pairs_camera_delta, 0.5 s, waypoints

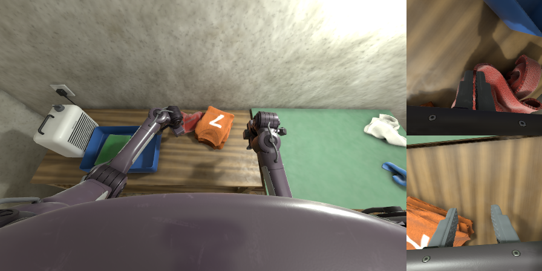R 211 32 704, 0 37 93, 0 93 -37, 44. L -157 -22 847, -14 31 94, -57 -80 18, 3. Base. Head 0 60. Camera 779, 0 -50 -87

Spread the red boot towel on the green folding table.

R: position x=+0 y=+0 z=+0 | L: position x=-2 y=+1 z=-6 rotation rx=+1.1 ry=-0.5 rz=+1.5 grip=+3 | base forward=+0 left=+0 turn_left=+0.0 | head pan=+0.1 tilt=+0.0
